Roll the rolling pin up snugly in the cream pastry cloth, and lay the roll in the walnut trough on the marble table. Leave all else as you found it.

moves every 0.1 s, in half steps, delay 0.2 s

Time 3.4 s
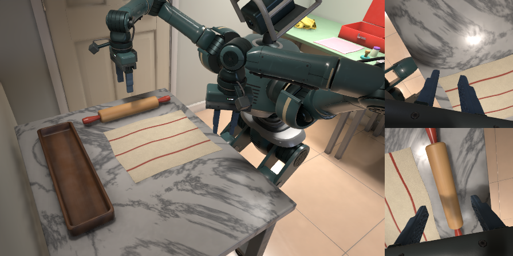C537 R447621464500600500444500583072e462567538 L526615399500600500400500498032e593558367

R506522497 L531526493500462500500
R506524497500498500500 L532524494500462500500e526528486
R506524497 L532524494500462500500e523534483
R504520498 L525522493500462500500e521524489
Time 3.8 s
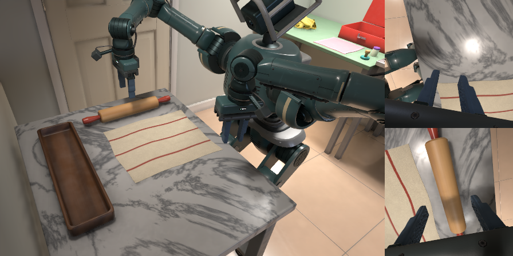C537 R448625464500600500444500583072e461568538 L533620398499600500404499470032e599563363

R503514500 L517514496500464500500e517512496
L508506500500478500500e510504501
hold
hold
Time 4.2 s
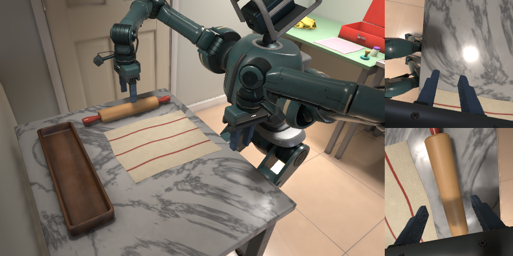C537 R449629463500600500444500583072e460570538 L538624397500600500416500446032e604568361

L500500500
R500506500
R500532500e497504497
R500560500
R500572500
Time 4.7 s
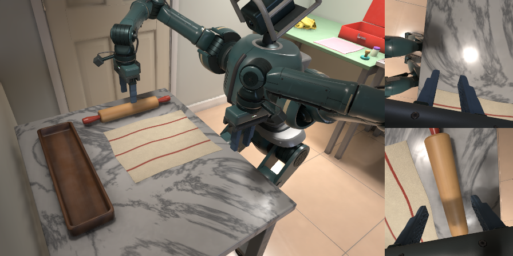C537 R449630463500600500444500583072e460570538 L538624397500600500416500446032e604568361

R499570501500500500460
R500546500500500500460
R500520500500500500460
R500504500500500500460
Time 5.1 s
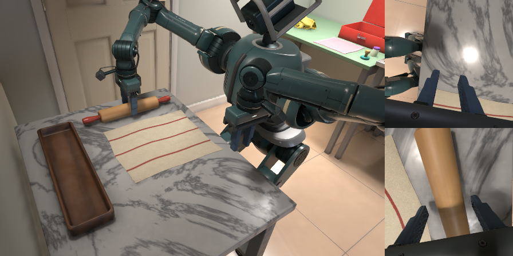C537 R449643463500600500444500583071e458575537 L538624397500600500416500446032e604568361

R500502500500500500460
R500500500500500500460
R500500500500500500490
R500500500500500500490
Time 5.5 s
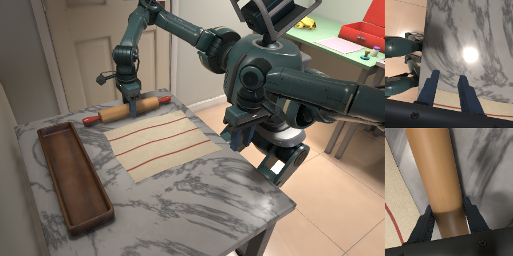C537 R449646463500600500444500583045e458576537 L538624397500600500416500446032e604568361

R500500500500500500490
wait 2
R501492499
R503480497500502500500
R505464494500508500500
R511454491500514500500e511472497
R516452488499524501500
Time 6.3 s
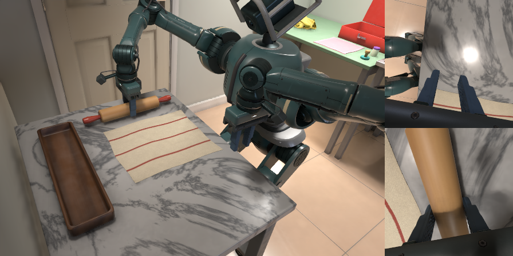C537 R449644463500600500445500583045e458574537 L538624397500600500416500446032e604568361

R520456483500532500500
R526464480500536500500
R531472474500538500500
R535480473500538500500
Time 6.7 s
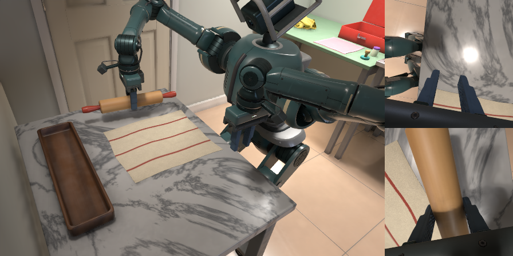C537 R452635461500600500459500591045e460570535 L538624397500600500416500446032e604568361

R535486470500536500500
R537492471500536500500e513474468
R538496470500536500500
R538496470500536500500
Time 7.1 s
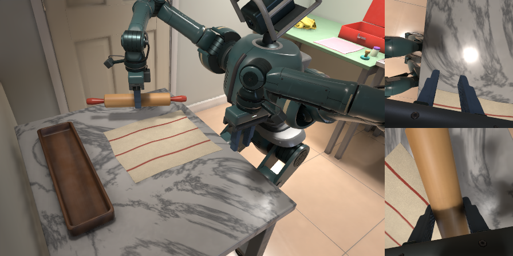C537 R459631455500600500486500599045e462565530 L538624397500600500416500446032e604568361

R538498470500538500500
R537500471500538500500
R537502471499536501500
R538504470499536501500
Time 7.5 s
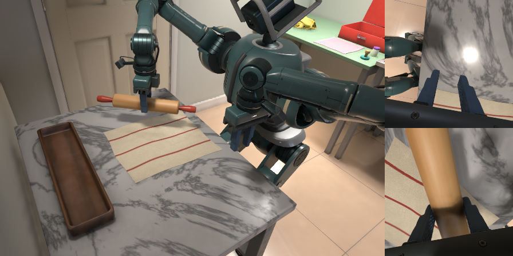C537 R468631449500600500513500599045e465560522 L538624397500600500416500446032e604568361

R538506470500538500500e521480462
R537510471500538500500e521482462
R535512473500536500500e519486464
R534514474500536500500e519488464
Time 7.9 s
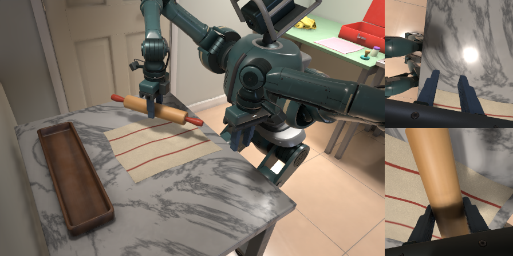C537 R476632443500600500540500592045e468557515 L538624397500600500416500446032e604568361

R534516474500538500500
R533520473499538501500
R531522474499536499500
R526520480499536499500
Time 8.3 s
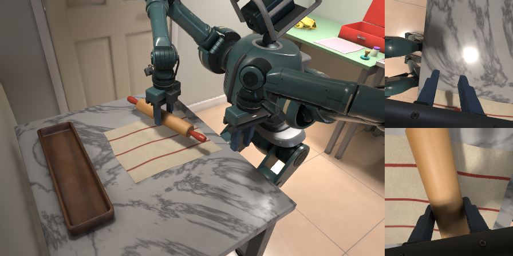C537 R483635437500600500564500577045e472554506 L538624397500600500416500446032e604568361

R518514486500534500500
R510506492500522500500
hold
hold
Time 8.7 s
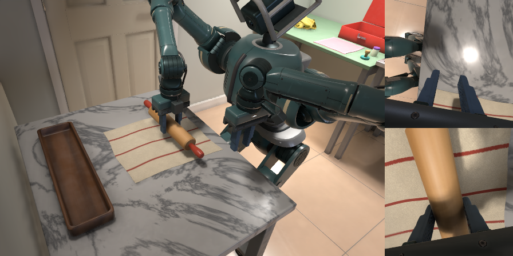C537 R489640432500600500582500557045e476553500 L538624397500600500416500446032e604568361

hold
R500512506
R500526508
R500528506
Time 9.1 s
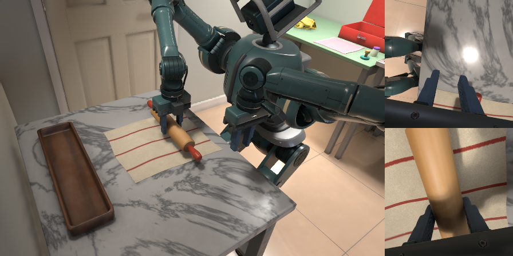C537 R489640432500600500584500554045e476554499 L538624397500600500416500446032e604568361

R500522503501500501517e504502490
R500512500
hold
hold
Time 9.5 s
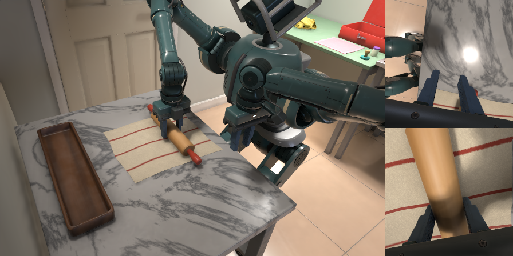C537 R489646433500600500584500554045e475555498 L538624397500600500416500446032e604568361

hold
hold
R501480501 L493508510
R502458507 L486516525
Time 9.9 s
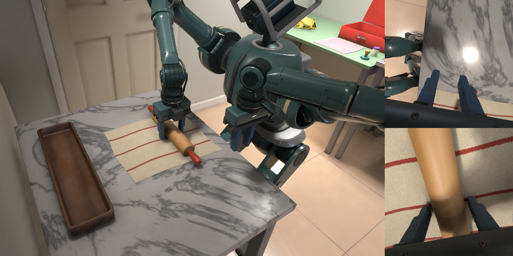C537 R489646433500600500584500554062e476555497 L538624397500600500416500446032e604568361

R503440524 L477524541
R507436546499500499470 L469528550
R509454570 L467532554
R514482588e506476583 L466534556e427468521
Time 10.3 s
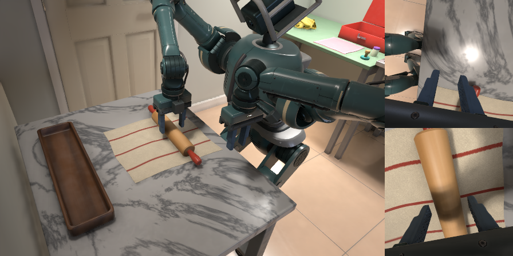C537 R489638435500600500584500554062e476552502 L535627402500600500416500446032e598565362

R516502595 L467536554e426472525
R515514591 L469538550e426480525
R511538580 L471544547
R509560562e475526531 L475550539
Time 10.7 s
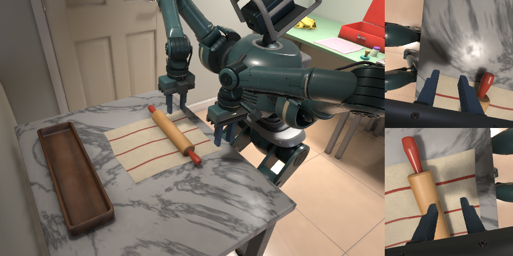C537 R492633453500600499584501554034e477546520 L528635413500600500416500446032e582559366

R506562535e469532504 L482546526
R502550513 L488534516
R501528501 L495518509
hold
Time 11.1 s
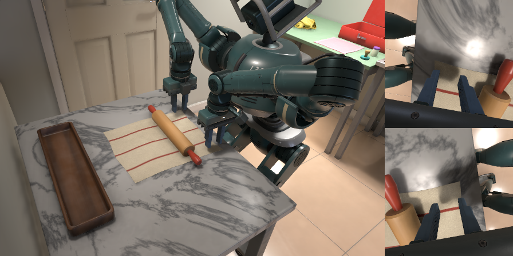C537 R494643466500600499584500555032e473550528 L523645421500600500416500446032e568558371

hold
hold
R499500501 L500500500
R496504504 L499502504
R496506504500498500500 L499506504500498500500
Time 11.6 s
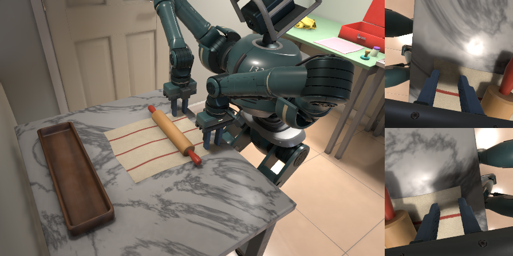C537 R494647466500600500584500554032e472551526 L522647423500600500416500446032e566559371

R499506501 L500506503
R500504500 L500506500
R500504500 L500506500
R500506500 L500506500
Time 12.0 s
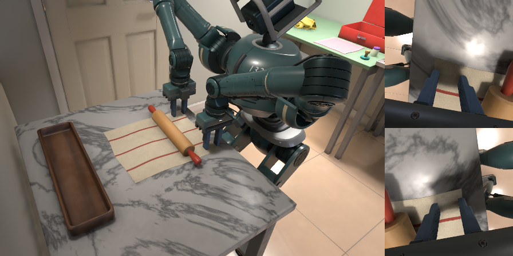C537 R493648467500600500583500555032e472552526 L522648423500600500417500445032e564559372

L500506500
L500506500
hold
R497506497500500500490 L499506499500500500490
R494504495500500500490 L494506495500500500490
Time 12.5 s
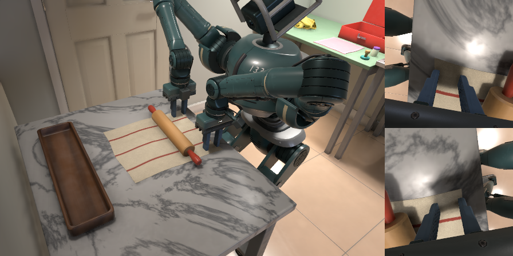C537 R493648467500600500583500555032e472552526 L522649423500600500417500445032e564559372

R490504493500500500490 L490504493500500500490
R490504493500500500490 L488504492500500500490
R491506495500500500490 L491504495500500500490
R494504497500500500491 L496506496500500500494
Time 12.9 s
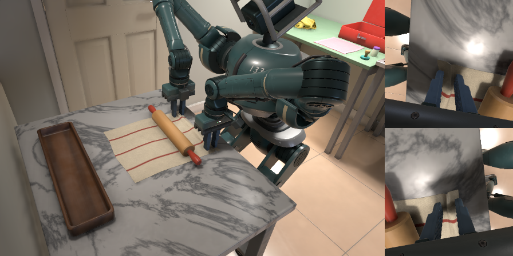C537 R492648466500600500583500555022e471552526 L520649423500600500417500445015e564560371

R497504500500500500494
hold
hold
hold
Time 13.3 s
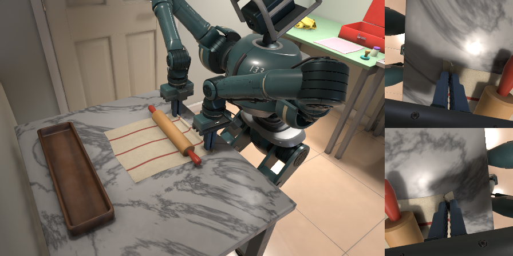C537 R491648465500600500583500555006e471553526 L520649422500600500416500445005e564560371

R496492499 L497492497
R493478496 L494478495
R488460492500500500490 L488460492500500500495
R482450490 L484450488
R472450483 L472450483
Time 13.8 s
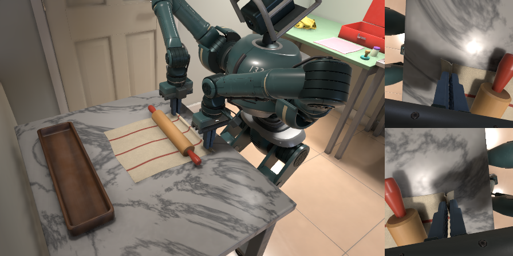C537 R490643465500600500583500555002e471552528 L518644421500600500416500445003e566559371

R465458476 L466458478
R456470471 L458470472
R452484470e495502482 L453482468e488502505
R449496467 L449494467
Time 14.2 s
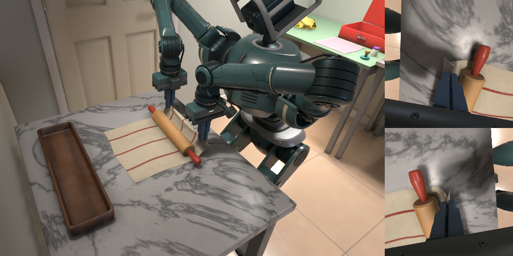C537 R484635461500600500583500555002e471552530 L513636417500600500417500445002e567559371

R450504469 L450504469
R459508474 L459508474
R469508480 L469506480
R480506487 L480504487
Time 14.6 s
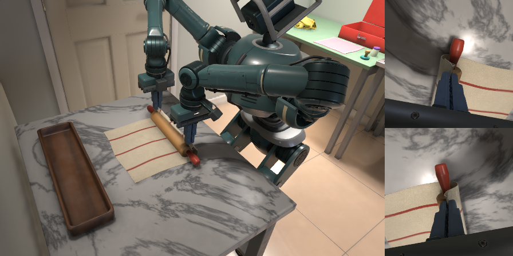C537 R474634454500600500583500555002e469554526 L502635410500600500416500445002e564560371

R484504491501500501520 L485504489500500500520
R488502492 L488502492
R490500493 L490500493
R490498493 L488498495
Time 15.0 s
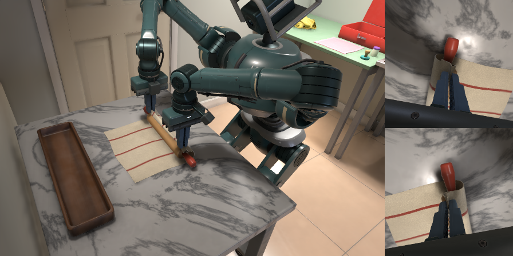C537 R469635451500600500583500555009e468556523 L498636407500600500416500445009e561562371

R490494493499500499508 L490494493499500501508
R490486496 L494486492
R489478506500500500514 L499478489500500500514
R489480525 L517480481
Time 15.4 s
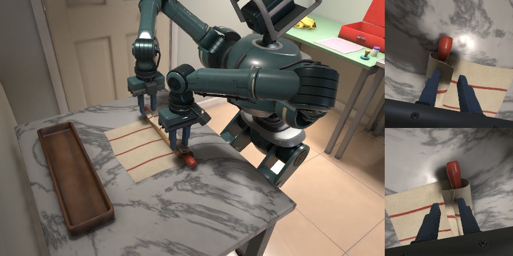C537 R467634450500600500583500555030e467557521 L496635406500600500416500445030e560563371

R491488543 L535490473e544494484
R496504555e490518559 L550504472
R503516556e489524560 L551516479
R505524542e492518541 L539522487
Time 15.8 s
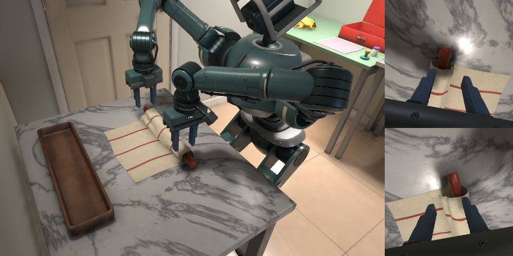C537 R465631456500600500583500555044e468556527 L501632401500600500416500445044e565562369

R504522525e493516523 L525522493
R503514511e492514512 L513514498
hold
L500500500
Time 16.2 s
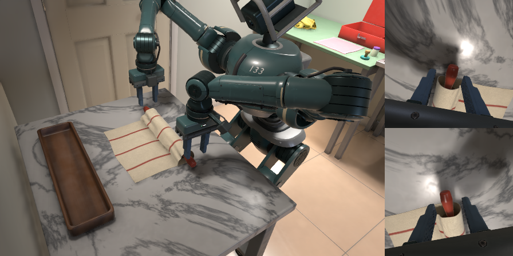C537 R466635464500600500583500555044e465561537 L508636399500600500416500445044e573563365

hold
hold
R491528498 L491528498
R486552495500500500492 L486552495500500500492
R488554495e480528490 L488554495
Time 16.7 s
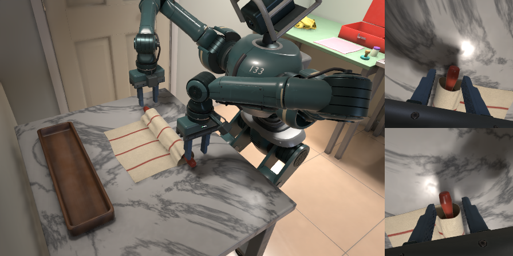C537 R466636464500600500583500555044e465562537 L508636399500600500416500445044e573563365

R497538497499500501492 L494538497500500500491
R494520495 L493520496
R484508491 L484506488
R474498484 L475498483
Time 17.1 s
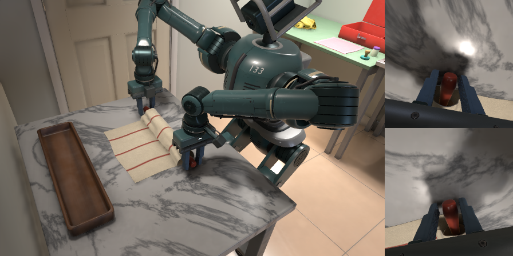C537 R464646463500600500583500555034e461567535 L506647398500600500416500445034e569567364

R469494480 L469494480
R465490476 L465490479
R461488475 L461490475
R456490471 L456490471
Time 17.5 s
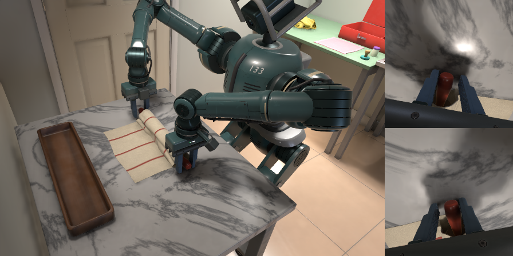C537 R458645459500600500583500555034e460568532 L501646395500600500417500445034e566569364

R450492469 L452492470499500504500
R443500465493500510500e499502472 L443498465493500510500e478502510
R437506459488500519500 L437504459488500519500e479500511
R434506457484502523500 L434504457484500523500
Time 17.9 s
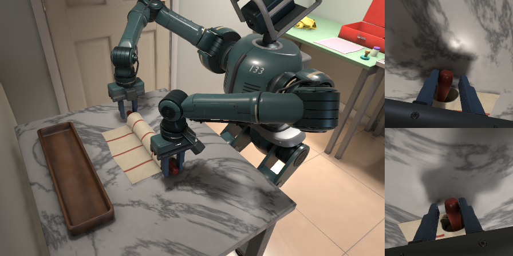C537 R448643453499600499583501555034e459570526 L491644388499600499417498445034e561570366

R433502455483500525500 L433502455483500525500
R433500458484500526500 L431500457483500525500
R434500459486500525500 L436500458486500525500
R441500463484500523500e491520492 L443498462486500525500
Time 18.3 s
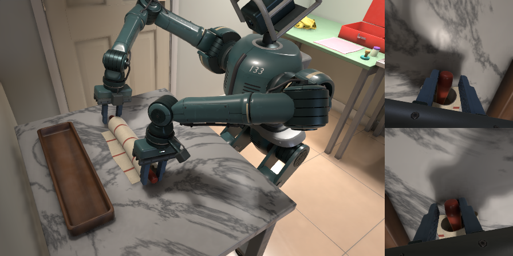C537 R434644444482598488581521554034e459570522 L477645379483598488418479446034e557571367

R453500468486500522466e491520498 L452498470486500522466
R463498478489500515500 L465498479489500515500
R475498483 L477500484
R487500491 L487500491
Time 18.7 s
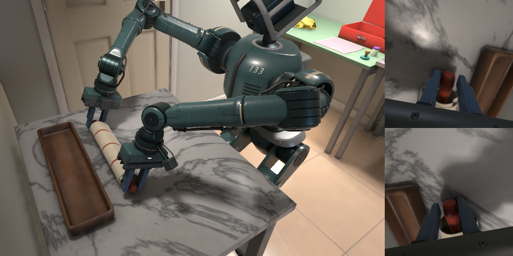C537 R423644436467592478577539551025e457574519 L465645372467592478423461450024e554572368

R496500499 L496500496
hold
hold
R497482500 L499484499
R494464497 L497464497
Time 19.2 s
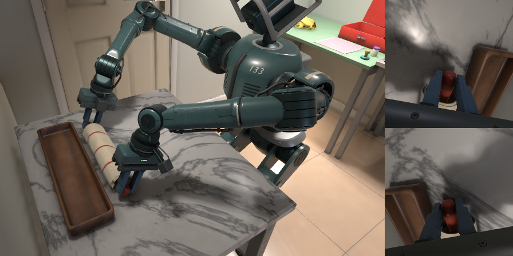C537 R421644435466591477576541550023e457575518 L463645370466591477424459450023e553573369

R487442491 L488442489
R476436481 L475436480e492484515
R457450470500502500500 L457450467e474498520
R446474459 L445474456500500500500e457520521
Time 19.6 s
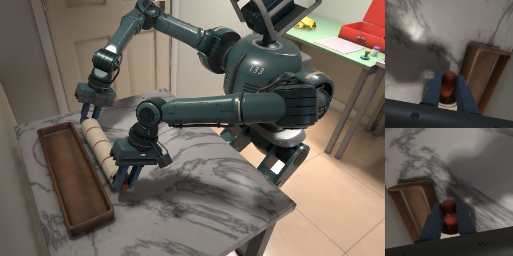C537 R419638434466591477576541550023e458573517 L462638369466591477424459450023e553572370

R437498454 L437498451e446538524
R437510454 L437510451e441544530
R449516464 L450516460499500501500
R465516476500502503500 L466516472
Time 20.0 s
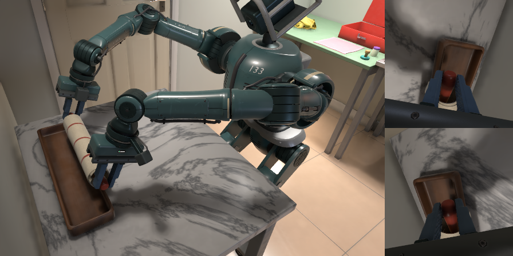C537 R409631425467592478577540550023e459576506 L451632361466592478423460450023e544575374

R482510490 L484510485
R494502497
hold
hold
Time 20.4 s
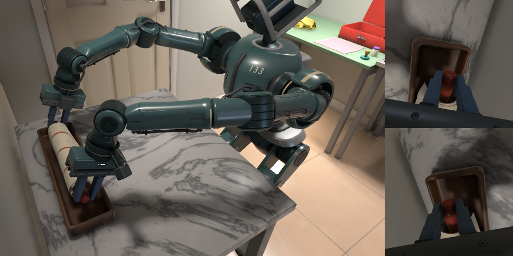C537 R401634419466591478577541550023e460583495 L443635354466591478423459450023e536582379

hold
R499500501
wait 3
R493494496 L496496496
R487492494500500500500 L490492493
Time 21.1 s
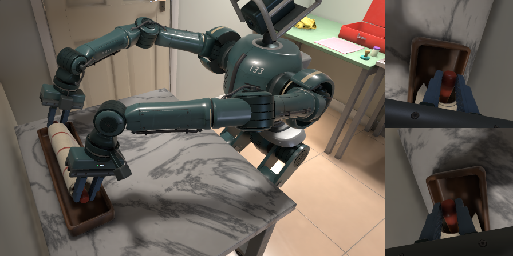C537 R401634419466591477576541550023e460583495 L443635354465591478423459451023e536582379

R485494492 L487494491
R487500494 L488500492
R493510496 L496510496
R499518501 L500518500
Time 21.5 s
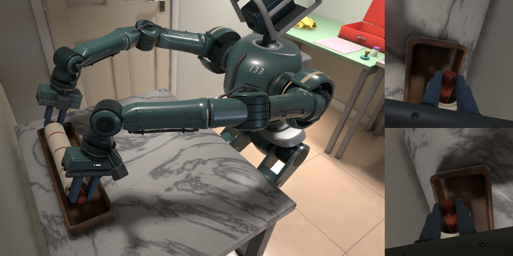C537 R398633418466591477576541550023e461585491 L441634353466591478423459450023e533584382

R503522503 L504522501500500500500
R506524505 L506524503
R509522508 L509522505
R512518508 L513518506
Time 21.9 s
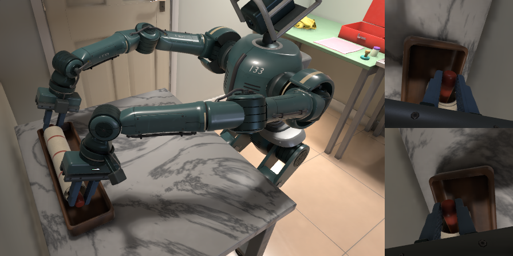C537 R398637418466591477576541550023e461586491 L440637353466591478424459450023e533585381

R512514508 L514514505
R512512508 L513510506
L507506504
hold
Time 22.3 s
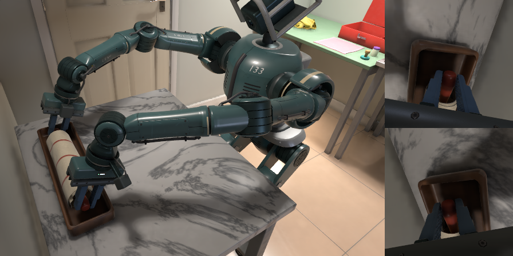C537 R401641419466591478576541550023e459586496 L443642355466591478423459450023e536585377

hold
hold
R500500503 L503500500
R499502501500500500510 L503502500500498500510
R499502501
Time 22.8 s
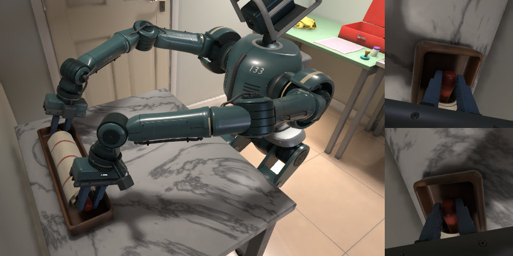C537 R401642420466591478576541550023e459586496 L443643355466591478423459450023e537585377

L499502501
hold
R503498500500500500504 L500498503500502500504
R506488503 L504488504
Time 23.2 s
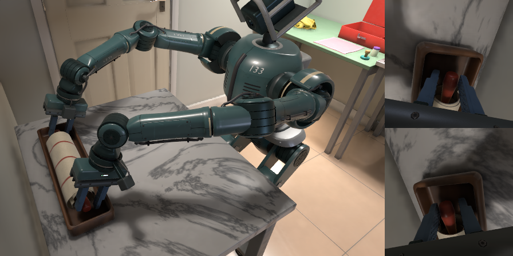C537 R401642420466591478576541550033e459586497 L444643355466591478424459450033e537585377

R509476505 L509476505500500500500
R516458509 L516458509
R523444513500500500533 L522442514500500500533
R532428521 L532428521
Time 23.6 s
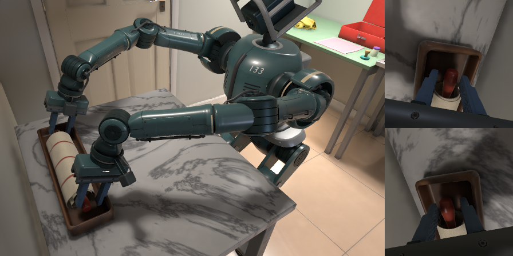C537 R403639421466591478576541550037e459584498 L445640356466591478424459450037e538583376

R541420526 L542420528
R550420531e514440550 L551422533e552440493
R556428534e517444550 L556430534
R547444532e515456543 L548444530
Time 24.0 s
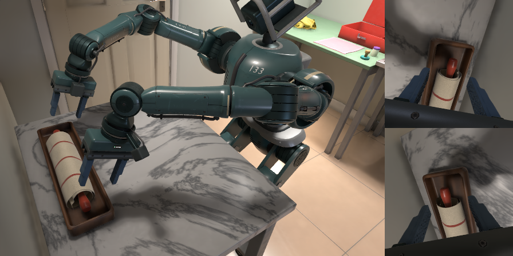C537 R410623425466591477576541550068e460575505 L452624361465591478424459450068e545573374

R534460522e510474531 L534460522
R518482510 L516480512
R506494503
hold
